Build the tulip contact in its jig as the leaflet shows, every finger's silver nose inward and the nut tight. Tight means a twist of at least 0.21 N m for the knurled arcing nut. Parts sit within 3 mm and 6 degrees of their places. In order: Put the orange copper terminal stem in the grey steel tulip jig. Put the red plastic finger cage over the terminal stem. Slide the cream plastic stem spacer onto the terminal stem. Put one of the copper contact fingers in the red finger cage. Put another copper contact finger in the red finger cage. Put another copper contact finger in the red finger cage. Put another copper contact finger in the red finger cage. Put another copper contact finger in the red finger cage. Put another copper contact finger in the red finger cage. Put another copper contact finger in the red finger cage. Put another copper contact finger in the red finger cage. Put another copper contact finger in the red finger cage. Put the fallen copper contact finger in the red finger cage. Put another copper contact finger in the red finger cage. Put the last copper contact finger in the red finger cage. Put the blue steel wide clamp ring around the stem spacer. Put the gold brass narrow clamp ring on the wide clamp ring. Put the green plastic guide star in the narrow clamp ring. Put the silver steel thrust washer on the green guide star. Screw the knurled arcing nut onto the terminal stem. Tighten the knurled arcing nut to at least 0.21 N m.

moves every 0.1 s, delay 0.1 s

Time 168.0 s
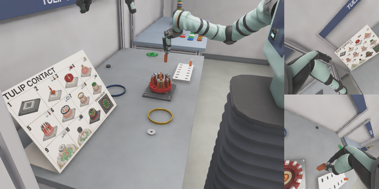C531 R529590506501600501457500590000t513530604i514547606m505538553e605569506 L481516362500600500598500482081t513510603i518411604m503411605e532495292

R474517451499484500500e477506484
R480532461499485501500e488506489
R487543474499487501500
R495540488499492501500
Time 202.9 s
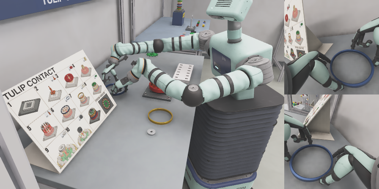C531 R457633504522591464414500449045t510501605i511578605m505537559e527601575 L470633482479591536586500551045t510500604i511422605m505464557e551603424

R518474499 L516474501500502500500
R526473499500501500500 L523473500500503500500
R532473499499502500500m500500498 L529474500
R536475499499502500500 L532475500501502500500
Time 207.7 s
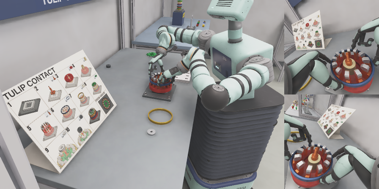C531 R520621505515591461407500463044t511501605i511578605m505537556e539588605 L529621481485591539593500537043t511499605i511423606m505463556e562592399

R502506499 L501505501
R502507499 L501507501
R502506499 L501507501
R502506499 L502506500
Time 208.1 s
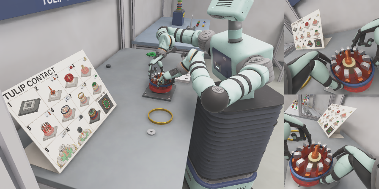C531 R520623505515591461407500463044t511501605i511578605m505537556e539590605 L529624481485591539593500537043t511499605i511423606m505463556e562595399

R502505499 L501505500
R502503499 L501503501
R501501499
hold
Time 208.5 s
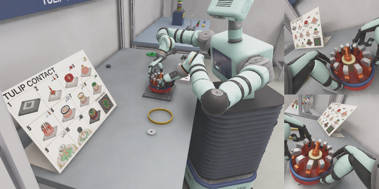C531 R520626505516591461407500463044t511501605i511578605m505537556e540591605 L529626481485591539593500537043t511499605i512423606m505463556e563596399

hold
L502499497t502496500i501503500
L503498494500501501500t500499500i500501500
L503496493t500501500i500499500
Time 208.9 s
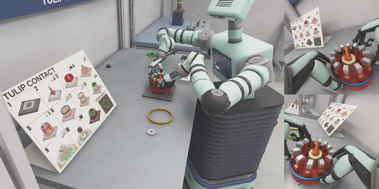C531 R520626505516591461407500463043t511501605i512577606m505537556e539591605 L530626480485591539593500537041t512497605i512425606m505463556e564597397

L504492493t499504500i499497500
L503488495t500506500i500494500m500501503
L502484498t501505500m500501504
L501483499i501496500m500500505
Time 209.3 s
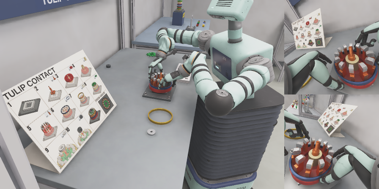C531 R520626505516591461407500463043t511501605i512577606m505537556e539591605 L530623477485591539593500536047t511502605i511420606m505463557e565593395

L501484500m500500504
L501489500
hold
Lm500500501
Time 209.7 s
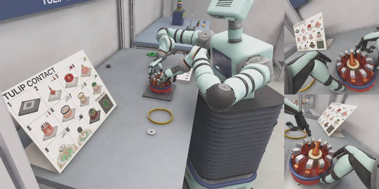C531 R520626505516591461407500463043t512502605i512577606m505537556e539591605 L530618478485591539593500536051t512504605i512417606m505463562e565589395

hold
hold
L498494492497500499500e502502498
L490481473491501499500e510497490
L485464451484502497500e518489482
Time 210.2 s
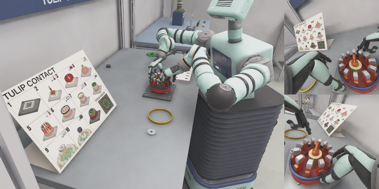C531 R520626505516591461407500463043t512502605i512577606m505537556e539591605 L528614472486593533594502535051t512504605i512417606m505463562e567588393

L489448434480505495500e525483478
L500438427480510493500e529482477
L511437432483514493500e529483480
L516447447487514494500e525483485
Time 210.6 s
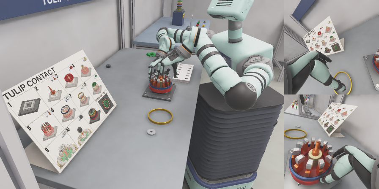C531 R520626505516591461407500463043t512502605i512577606m505537556e540591605 L527590442497600508598502521051t512504605i512417606m505463562e579580383

L514465467492510497500e516489492
L508484486496505499500e505497498
hold
hold
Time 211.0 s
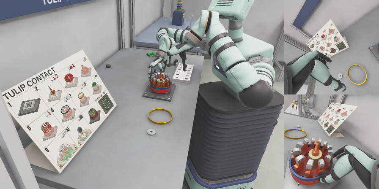C531 R520626505515591461407500463043t511502605i512577606m505537556e540591605 L530581433500600500599500511051t512504605i512417606m505463562e584577381

hold
hold
hold
L500502502500502499500
L497510508500509498500e496510500
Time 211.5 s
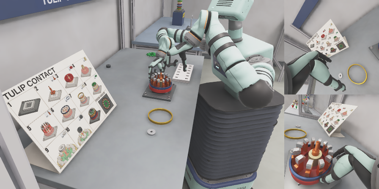C531 R520626505516591461407500463043t511502605i512577606m505537556e540591605 L530581433500600500599500511051t512504605i512417606m505463562e584578381

L492519514500518498500e496514500
L489524517501523500500e495519501
L489523517501523502500e496519501
L492516512501517502500e497514501
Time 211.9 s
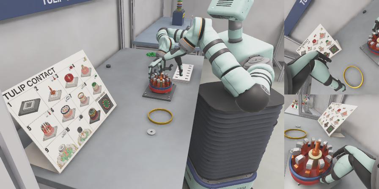C531 R520626505516591461407500463043t511502605i512577606m505537556e539591605 L526591440502600500599498483051t512504605i512417606m505463562e582584381

L496506506500509502500e498507501
Rt501504500 Le498505501
hold
hold
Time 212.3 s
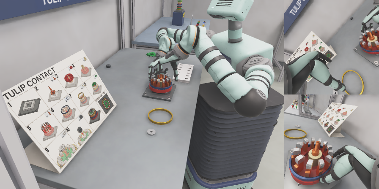C531 R520626505516591461407500463042t511502605i512577606m505537556e540591605 L524594442500600499596500472051t512504605i512417606m505463562e582586381

L502501499501500500500i500499500
R500499502t501502500i501498500 L506509497501503500500t500496500i500504500
R499498506500501500500t500499500i500501500 L512518494500507500500i500504500
R498496507t500498500 L524526487500509500500i500503500
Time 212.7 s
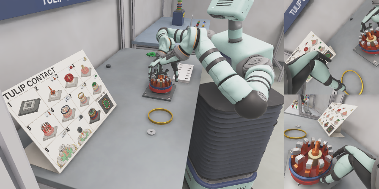C531 R520626506516591461407500464040t511503605i512575606m505537556e540591606 L525597441500600500595500468048t512502605i512419606m505463562e585590379

R498492506t500495500i500506500m500500502 L531532484500508500500t500501500i500499500
R500483504t501495500i500505500m500500504 L525534497500496500500t500496500i500503500m500500499e525517491
R501475500500499500500t501496500i501504500m500500505 L514532516500481499500t500499500i500501500m501500500e497507502
R499466491502496501500t501497500m500500504 L498528532500469498500m501500500e463497515
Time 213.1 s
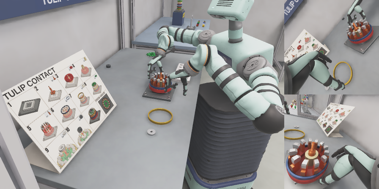C531 R519621507515591461407500464048t512498605i512581606m505537558e541586608 L536612438500600500595500469044t512499605i512422606m505463562e595596375

R497460480505493502500m500500503 L486523539500463499500t501496500i501503500m500500498e441490529
R497468463508489504500 L486518532500468501500t500501500i500499500m499500500
R497480448510485506500 L492512521500476502500t500496500i500503500m499500499
R499494441510483507500 L498506509500487501500t500502500i500499500m500500501
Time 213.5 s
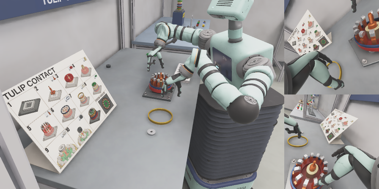C531 R517607495516595472413500452051t512496605i513582606m505537562e531578589 L531622452500600500599500517042t513497605i513423606m505463561e574591386

R499504441509483508500 Lm500500501
R499512442509483509500
R498518445508484509500 L501498501500500500500
R498522448507486509500
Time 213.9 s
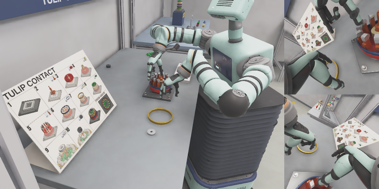C531 R516611470511599491428501431051t512496605i513582606m505537562e525580561 L531623453500600500597500524042t513498605i513423606m505463562e573590388

R498524453505487509500
R499522463503490507500
R500517475501494504500
R500509488
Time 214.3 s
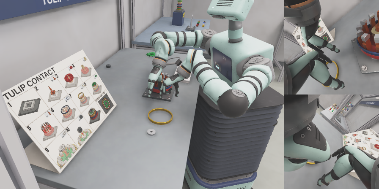C531 R514620451502600501441502419051t512496605i513582606m505537562e526585544 L531623453500600500597500524043t513498605i513423606m505463562e573591387

R500504497500500502500
hold
hold
R501501501
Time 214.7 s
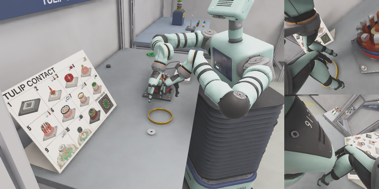C531 R514622450502600499444500417051t512496605i513582606m505537562e527587543 L531623454499600502597501523043t513498605i513423606m505463562e574591387

R501496501 L501492502e498483503
R502487501501503503500e506488497 L502484502e503467502
R503479501e510480497 L502476502498499500500e507458503
R503475501501502503500e511475496 L502471502e508457505
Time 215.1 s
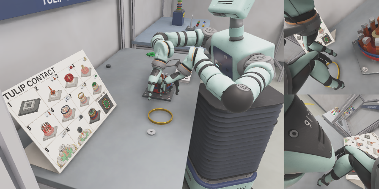C531 R514616450501600499444500417051t512496605i513582606m505537562e529581544 L531618453498600502597501524043t513498605i513423606m505463562e576580387

R502473501e511474496 L502469502e507458506
R500476501e511477495 L500473502e505464506
R499479501e510479496 L499475501e505468506
R500482500e510480496 L499478501e504472506
